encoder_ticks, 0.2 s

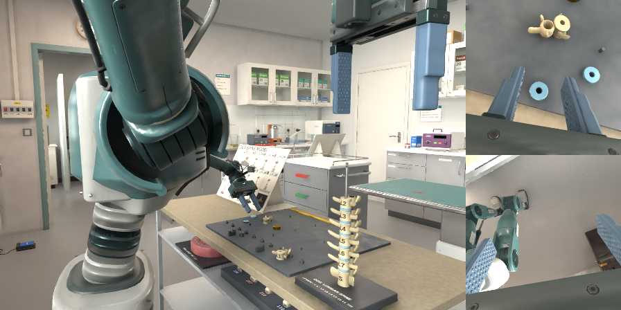R joints 29 121 2 118 -49 104 -155, 258 -384 1255, 0 0 -100, 0 -100 0, 110. L joints 60 65 -84 41 -36 79 -112, 466 500 893, 22 -68 -70, -95 -31 0, 41. Torso joints 452. Base. Camera -1 -672 1233, 31 95 -10, 95 -31 -1
2373,3428,2075,3386,1493,3229,288,110,2733,2787,1093,2519,1635,2952,772,41,452,0,0,2048

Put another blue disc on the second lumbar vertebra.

2372,3428,2075,3386,1493,3229,288,110,2734,2788,1093,2520,1633,2951,773,41,452,0,0,2048
